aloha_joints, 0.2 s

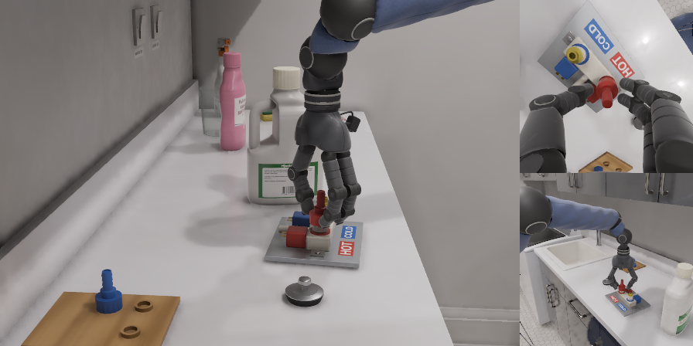R joints 145 35 -141 102 -69 39 0, 752 -330 82, -1 0 -100, -81 59 0, 42, tips 0 -33 177, 15 32 178, -15 32 178. Torso joints 494. Base. Camera 506 693 469, 31 -90 -29, -94 -33 0
[2.527, 0.607, -2.464, 1.773, -1.203, 0.675, -0.002, 0.28, 0.000, -0.033, 0.177, 0.015, 0.032, 0.178, -0.015, 0.032, 0.178, 0.494, 0.000, 0.000, 0.000]

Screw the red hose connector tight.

[2.554, 0.579, -2.516, 1.779, -1.147, 0.696, -0.428, 0.28, 0.000, -0.033, 0.177, 0.015, 0.032, 0.178, -0.015, 0.031, 0.178, 0.493, 0.000, 0.000, 0.000]
